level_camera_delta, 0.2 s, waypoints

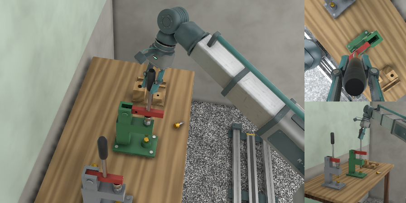R 40 783 753, -23 94 -23, -71 0 71, 25. Camera 1127, 4 75 66, 100 -6 0

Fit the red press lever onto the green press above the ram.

R496498500500500500476
